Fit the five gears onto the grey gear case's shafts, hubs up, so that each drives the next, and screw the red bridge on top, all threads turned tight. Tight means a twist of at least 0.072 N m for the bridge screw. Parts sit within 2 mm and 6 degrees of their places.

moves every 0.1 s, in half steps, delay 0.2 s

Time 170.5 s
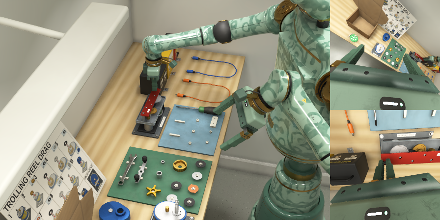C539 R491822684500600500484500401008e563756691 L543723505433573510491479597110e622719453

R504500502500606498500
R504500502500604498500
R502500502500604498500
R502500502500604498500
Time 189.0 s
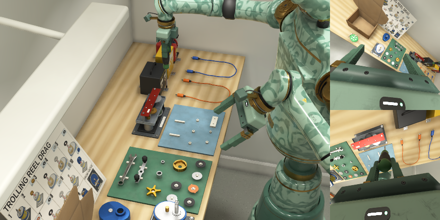C539 R503775681501600500527500596032e568738707 L543723505432573509491479597110e622719453

R476528496502490502500e485526469
R494522501
hold
hold
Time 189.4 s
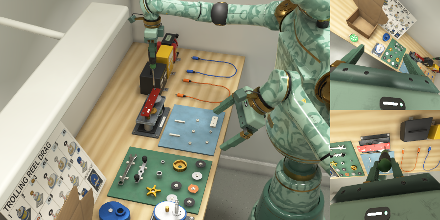C539 R491777680501600500511500599032e559741697 L543723505433573510491479597110e622719453

hold
R501500506498486500500
R503502512498474500500
R506502516500468500500
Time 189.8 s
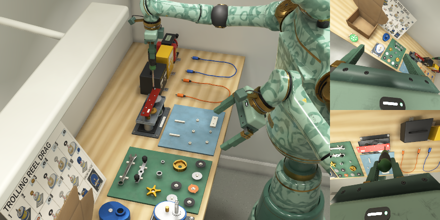C539 R491777680500600500511500599032e559742697 L543723505433573510491479597110e622719453

R506502518502466502500
R503506514500474502500
R503508508500486500500
R500510502500494500500
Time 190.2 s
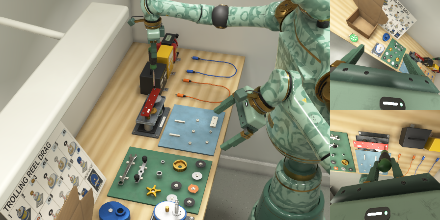C539 R492778684500600500485500599032e561743698 L543723505433573510491479597110e622719453

R500510500500498500500
R500506500
hold
R500504500
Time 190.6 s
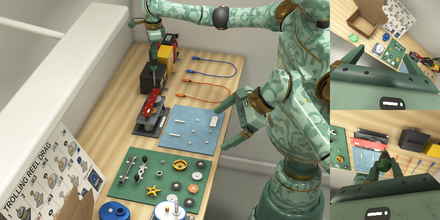C539 R492780684500600500481500598032e561744697 L543723505432573510491479597110e622719453

hold
R502504500500504500500
R502504500500516500500
R500504500500528500500
R500504500500534500500
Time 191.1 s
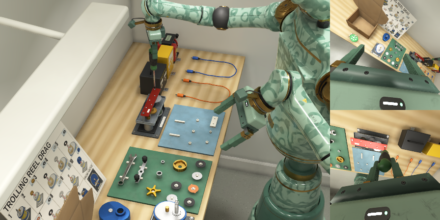C539 R492780684500600500483500599032e561744697 L543723505432573510491479597110e622719453

R500504500500536500500
R500504500500536500500
R500504500500536500500
R500504500500538500500
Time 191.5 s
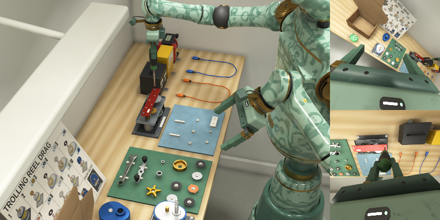C539 R492780684500600500508500600032e561743698 L544723505432573510491479597110e622719453

R500504500500538500500
R498504500500538500500
R498504500500538500500
R500504500500538500500
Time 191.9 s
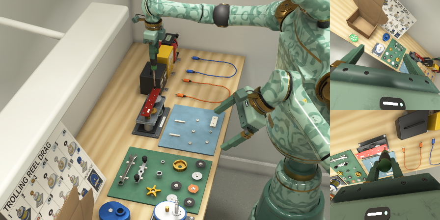C539 R492780684500600500534500594032e561742699 L544723505432573510491479597110e622719453

R500504502500538500500
R500504502500538500500
R500504500500536500500
R500504500500524500500
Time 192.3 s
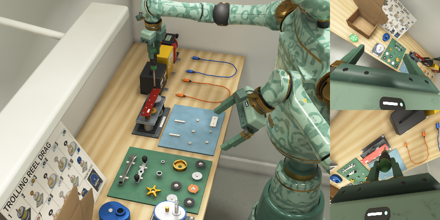C539 R492780684500600500558500582032e561741699 L543723505432573510491479597110e622719453

hold
hold
R500500500500496500500
R500496500500490500500
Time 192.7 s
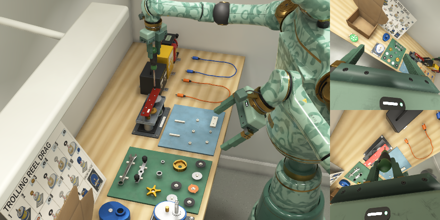C539 R492780684500600500567500574032e561740700 L543723505432573510491479597110e622719453

R504488498500492500500
R508482495
R511484493
R513488489
